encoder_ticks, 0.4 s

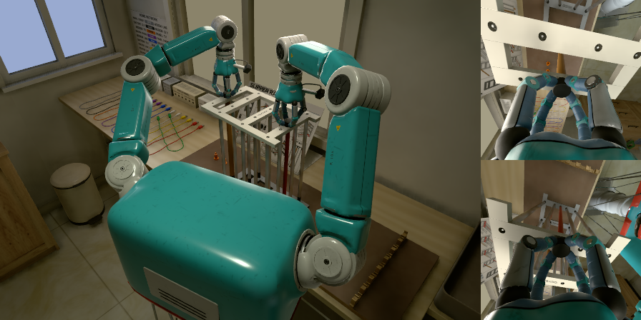R joints 148 27 -121 71 -22 84 95, 421 -16 426, -1 -1 -100, -69 73 0, 21, tips 0 -17 122, 17 0 122, 0 17 122, -17 0 122. L joints 116 55 -83 69 -64 107 -102, 507 244 425, 0 1 -100, -80 -61 0, 20, tips 0 18 122, 16 0 122, 0 -16 122, -18 0 122. Torso joints 444. Base. Camera -402 -321 946, 69 40 -61, 48 -88 -3
3732,2359,668,2860,1797,3003,3132,21,0,-17,122,17,0,122,0,17,122,-17,0,122,3369,2677,1101,2837,1318,3264,891,20,0,18,122,16,0,122,0,-16,122,-18,0,122,444,0,0,2048

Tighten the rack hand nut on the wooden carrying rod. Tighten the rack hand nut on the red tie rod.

3749,2348,635,2860,1828,2996,3522,6,0,-3,114,-3,-1,111,0,-3,111,2,-1,111,3371,2676,1097,2841,1322,3263,480,6,0,2,114,-5,0,110,0,5,110,5,0,109,444,0,0,2048
